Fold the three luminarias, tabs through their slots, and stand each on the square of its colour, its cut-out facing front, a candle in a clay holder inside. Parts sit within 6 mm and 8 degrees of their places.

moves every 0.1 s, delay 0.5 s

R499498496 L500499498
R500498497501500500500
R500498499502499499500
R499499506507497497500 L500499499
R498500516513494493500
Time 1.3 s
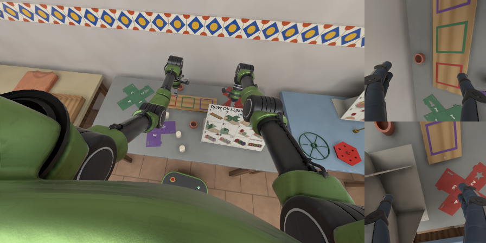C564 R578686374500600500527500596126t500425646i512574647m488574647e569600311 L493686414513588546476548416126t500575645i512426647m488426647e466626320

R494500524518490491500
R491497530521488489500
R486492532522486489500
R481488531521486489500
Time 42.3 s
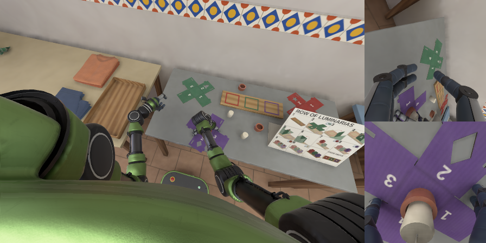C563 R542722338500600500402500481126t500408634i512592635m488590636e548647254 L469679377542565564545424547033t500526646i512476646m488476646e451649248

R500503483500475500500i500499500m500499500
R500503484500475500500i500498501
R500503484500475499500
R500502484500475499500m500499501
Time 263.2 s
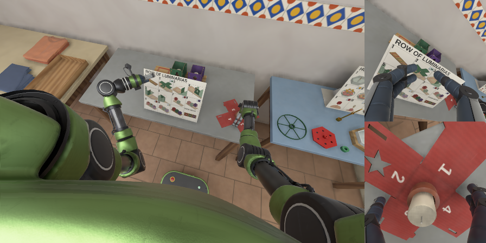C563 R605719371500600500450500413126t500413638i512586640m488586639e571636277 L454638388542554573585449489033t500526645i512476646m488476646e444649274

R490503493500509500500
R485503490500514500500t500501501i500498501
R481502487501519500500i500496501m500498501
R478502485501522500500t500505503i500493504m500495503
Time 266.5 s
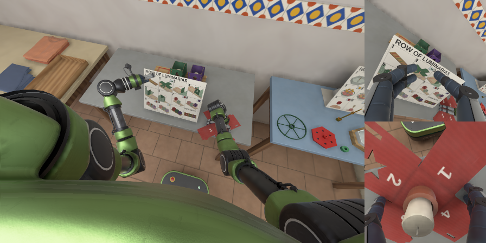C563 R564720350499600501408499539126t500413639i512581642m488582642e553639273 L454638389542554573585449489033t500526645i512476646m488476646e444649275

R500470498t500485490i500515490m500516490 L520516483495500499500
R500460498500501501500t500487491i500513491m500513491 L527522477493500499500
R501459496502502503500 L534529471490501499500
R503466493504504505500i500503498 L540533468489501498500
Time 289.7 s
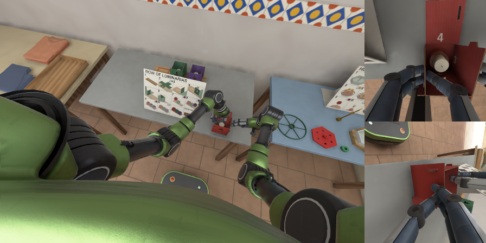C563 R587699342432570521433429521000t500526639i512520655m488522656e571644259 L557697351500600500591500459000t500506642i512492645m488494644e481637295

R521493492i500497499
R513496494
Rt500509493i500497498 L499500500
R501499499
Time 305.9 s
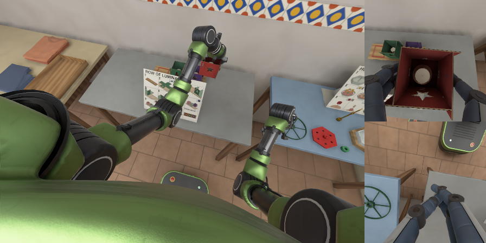C563 R622677321499600500400499501000t500527638i512520654m488524656e565647249 L543629412508584553596507473086t500551645i512448646m488448646e483620320

Ri500496499 B520524500
Rt500508494m500495499 B527532500
B533540500
Ri500496499m500495500 B538546500
B541549500
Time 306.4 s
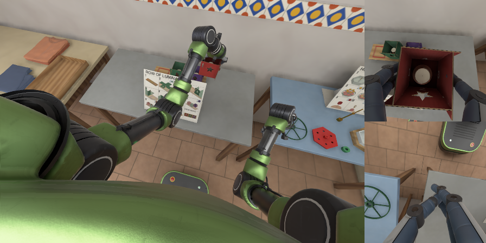C563 R621677322499600500400499501000t500526638i512521655m488523655e564648251 L542629413508584553596508473086t500551645i512448646m488448646e481620322

Rt500507495i500496498m500494500 B542551500
Rm500494500 B543551500
B542550500
Rm500494499 B540548500
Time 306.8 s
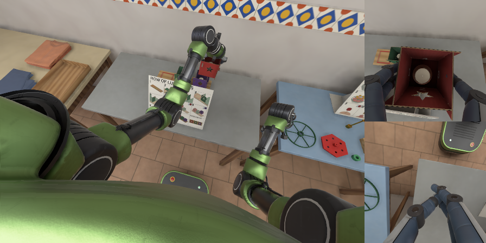C563 R622677322499600500400499501000t500527638i512521655m488523655e565647249 L542630413508584553596507473086t500551645i512448646m488448646e482619320

Rt500507494i500496500 B536544500
B531538500
Rt500507493i500496501 B525530500
Rm500494498 B518522500
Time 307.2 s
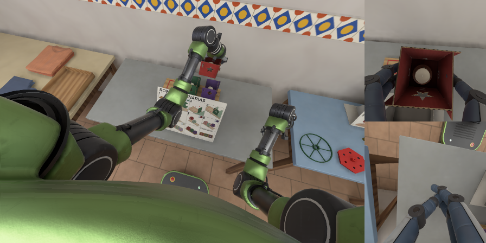C563 R622677321499600500400499501000t500527638i512520654m488524656e566647248 L543629412508584553596507473086t500551645i512448646m488448646e483620320

Rt500507494i500496500 B511513500
Ri500496499
Rm500495499
Rm500495500
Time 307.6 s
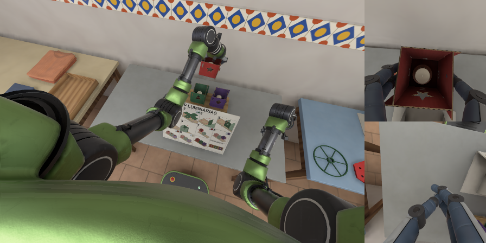C564 R622677320500600500400500501000t500527638i512521654m488524656e566647247 L543630411509585553596507473086t500551645i512448646m488448646e484620318

Ri500496499
hold
Rt500508495i500496498
hold
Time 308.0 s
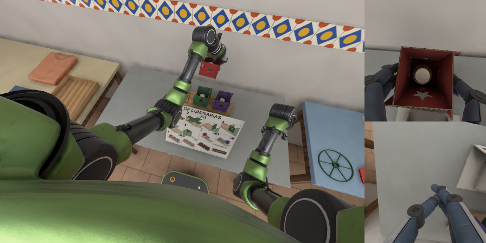C564 R622677320500600500400500501000t500527638i512521655m488523654e566648248 L543629411508584553596507473086t500551645i512448646m488448646e483620319

hold
Rt500507494
Rt500506494i500496500
hold
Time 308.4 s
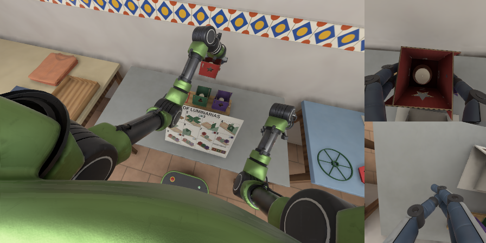C563 R622677321499600500400499501000t500527638i512520654m488523655e565647249 L543630412508584553596507473086t500551645i512448646m488448646e483620320

Rt500506494i500495501m500494498
hold
Rt500507494i500496500m500494498 L494502499500499500500
Rm500494499 L487506499500498499500
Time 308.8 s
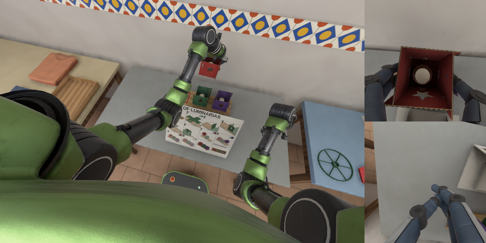C563 R622677321499600500400499501000t500528638i512521653m488524655e565648249 L543629412508584553596507473086t500551645i512448646m488448646e483620320

Ri500496499 L477514500501497499500
Rm500495500 L468520502501495498500
Rt500507495i500496498 L460525503501494498500
Rm500494501 L456528504501493498500
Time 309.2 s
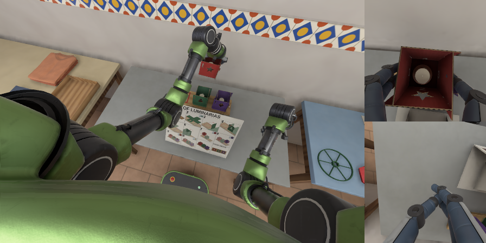C563 R622677321499600500400499501000t500527638i512521655m488523654e565647249 L543630412508584553596507473086t500551645i512448646m488448646e483620320

L455530502501494498500
Ri500496499m500494500 L456531499501495498500
Rm500494499 L459532494500496498500
Rt500507494i500496500 L462534489499498499500
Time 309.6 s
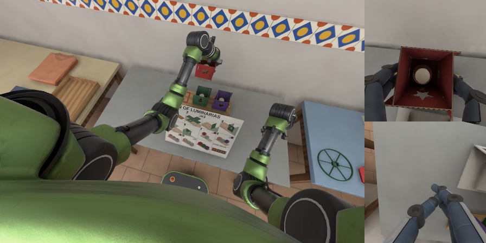C563 R622677321499600500400499501000t500527638i512521654m488523655e565647249 L534636413507584554597506478086t500551645i512448646m488448646e477625317

L465535483498500499500
Rt500507493i500496501 L468536478497502500500
Ri500496500m500494498 L470536474496503500500
Rt500507494 L472537472495504500500
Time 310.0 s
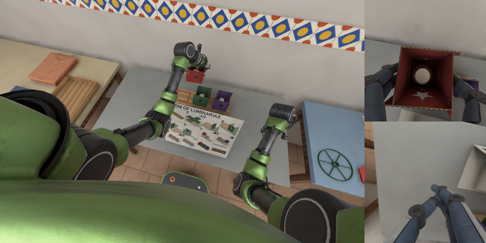C563 R622677321499600500400499501000t500527638i512520653m488524656e566647249 L519647413506583555599503484086t500551645i512448646m488448646e469632311

L473537470495505500500
Ri500496499m500495499 L473538470495505500500
L474537470495505500500
L475534472495505500500
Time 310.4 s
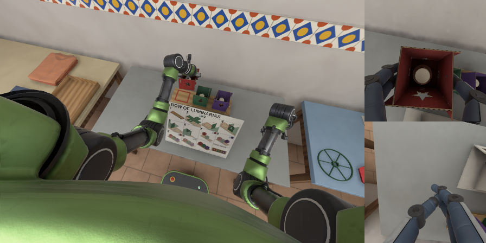C563 R622677321499600500400499501000t500527638i512521655m488524656e566647249 L508659407507585552599502483086t500551645i512448646m488448646e462639302

Ri500496499m500495500 L480528476496504500500
Rt500507495 L484522481497503501500
Ri500496498 L490513488498502500500
Rm500494500
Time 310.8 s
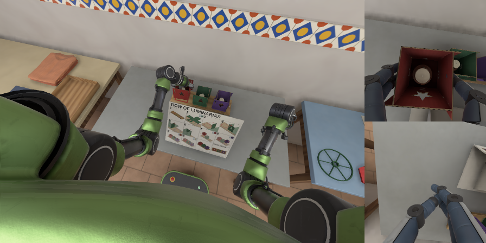C563 R622677321499600500400499501000t500527638i512520655m488523655e566647249 L500671399510588547598501478086t500551645i512448646m488448646e458642296

Rt500507495 L498501497
Rm500494499
Rt500507494i500496500
L500499499
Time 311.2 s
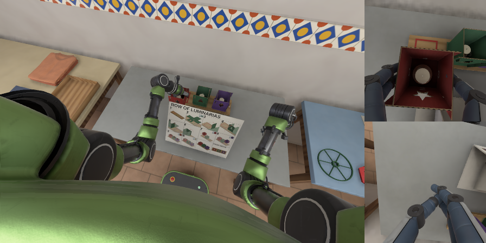C563 R622677321499600500400499501000t500527638i512520654m488524655e566647249 L493681391512590543596500473086t500551645i512448646m488448646e454646288

Ri500496501
hold
Rm500494498
Ri500496499 L501499499
hold
Rm500494499
Rt500507495m500494500
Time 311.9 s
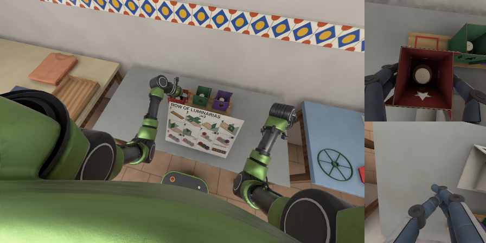C563 R622677321499600500400499501000t500527638i512521655m488524655e566647249 L493682390512590542596500473086t500551645i512448646m488448646e454646287

Ri500495499
Rm500494500
Ri500496498m500494500 L500499501
L502500508
Ri500496498 L505501518
Ri500496499 L509503529501500500500
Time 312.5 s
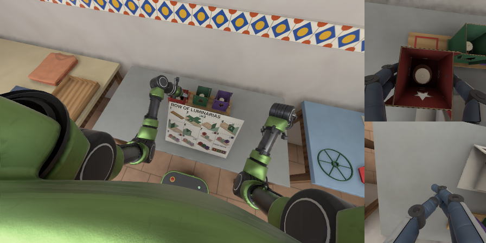C563 R622677321499600500400499501000t500528638i512521654m488524655e566647249 L493682390512590542596500473086t500551645i512448646m488448646e454646287

Ri500496500 L512504538
Rt500506494m500493499 L513505543502500500500
Ri500496501m500493498 L513505544
Rt500506493 L511506538
L509506530
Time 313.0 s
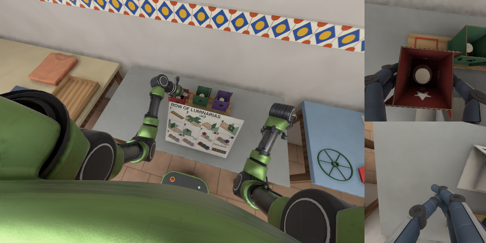C563 R622677321499600500400499501000t500528638i512520653m488525656e566647249 L494682394512590542596500473086t500551645i512448646m488448646e455644292

Rt500507494 L506509519501500500500
Rt500508494 L503512510
Ri500496499m500495499 L501515503
Rt500508494 L500515501
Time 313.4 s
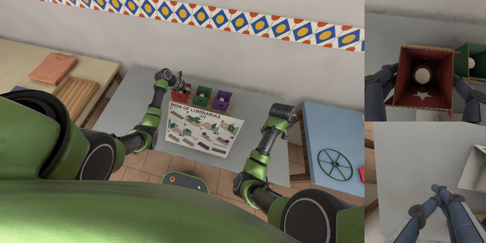C563 R622677321499600500400499501000t500527638i512521654m488524655e566647249 L499685409512589543596500473086t500551645i512448646m488448646e458637306

L500514499
Rt500507495i500496499m500495500 L500513499t500491500i500507500m500507500
L500511499t500498500i500502500m500502500
Rt500507495 L500508499t500501500i500499500m500499500
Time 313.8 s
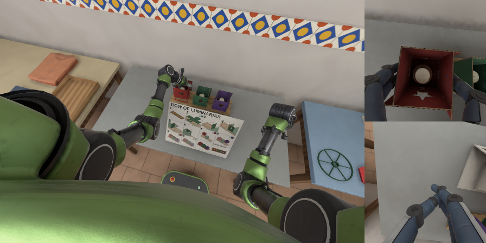C563 R622677321499600500400499501000t500527638i512520655m488523655e566647249 L501688415512589544596501473086t500551645i512448646m488448646e459634311

Ri500496498 Lt500502500i500498500m500498500
L499501498t500503500i500496500m500496500
Lt500506500i500495500m500495500
Lt500514500i500487500m500487500
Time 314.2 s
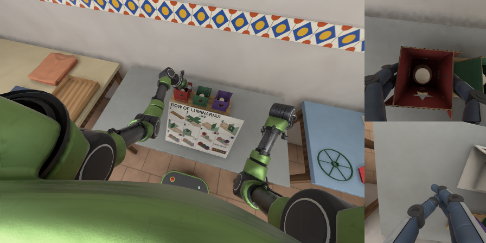C563 R622677321499600500400499501000t500527638i512520654m488523655e566647249 L501694416512589544596500473087t500552645i512448646m488448646e460634312

Ri500496500m500494499 Lt500512500i500490500m500490500
Rt500506494
Ri500496501 Lt500502500i500498500
Rm500494498
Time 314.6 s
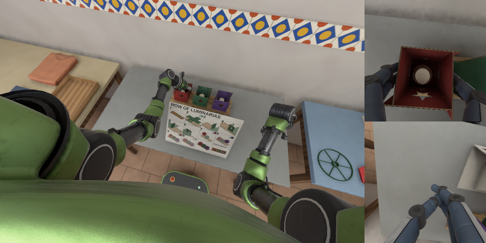C563 R622677321499600500400499501000t500528638i512520653m488524655e566647249 L501695416512589544596500473091t500554645i512446646m488445646e460634312

Rt500507494i500496500 L500499499
Ri500496499m500494498
hold
Rt500505497i500495499m500495500
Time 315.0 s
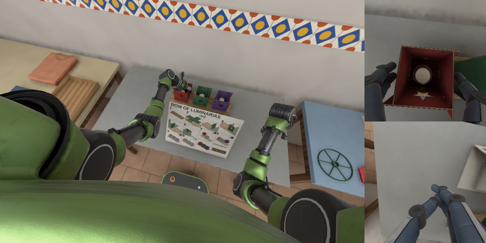C563 R622677321499600500400499501000t500528638i512521654m488524655e566647249 L501695416512589544596501473116t500567645i512435646m488434647e460634312

Rt500499501i500500499m500500501
Rt500471515i500519500m500517501
Rt500439518i500540497m500539498
Rt500408511i500555493m500548494
Rt500421499i500544492m500542491
Rt500451492i500525492
Rt500474491i500509496m500510495
Rt500488495i500502498m500505497
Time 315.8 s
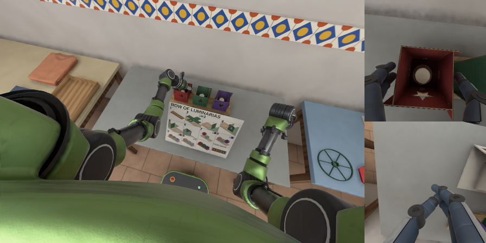C563 R622677321499600500400499501009t500508649i512533654m488536656e566647249 L501695416512589544596501473116t500567645i512434646m488434647e460634312

hold
Rt500498499i500499500m500505497 L499494497
Rm500505497 L498486495
Rt500501500m500504497 L497475492
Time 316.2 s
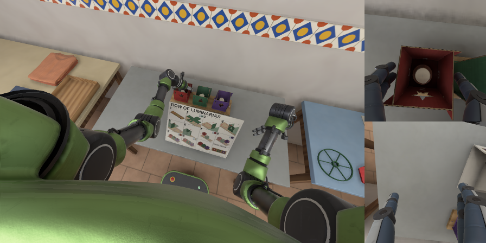C563 R622677321499600500400499501126t500429648i512576646m488575648e566647249 L501695416512589544596501473116t500567645i512434646m488434647e460634312

Rm500504497 L497466490
L494462489500500499500
Rt500501500i500499501m500504497 L489463489500501498500
Rm500504497 L475468493501504494500
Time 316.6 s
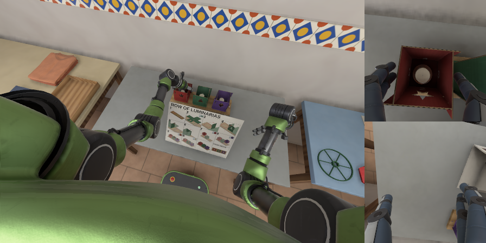C563 R622677321499600500400499501126t500423646i512575646m488574648e566647249 L501695415512589544596501473116t500567645i512434646m488434647e460634312

Rm500505497 L459474497502507489500
Ri500499500 L446478501502509484500
L439480503503510481500
L440482503503510482500
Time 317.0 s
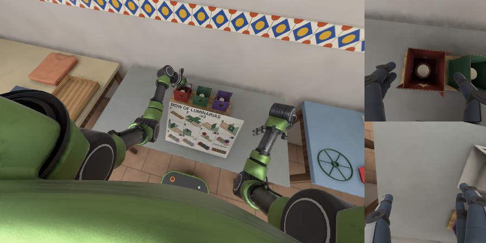C563 R622677321499600500400499501126t500425646i512575646m488573649e566647249 L499682412513589544596500473116t500567645i512434646m488434647e458637307

L444484502502509483500
L455487501502507487500
L467490501501505490500
L480494500501504494500
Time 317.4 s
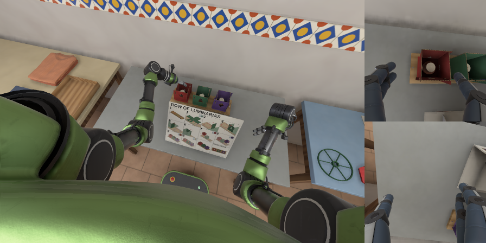C563 R622677321499600500400499501126t500425646i512574647m488572649e566647249 L484674412531584544592486464116t500567645i512434646m488434647e449637307

hold
hold
hold
hold
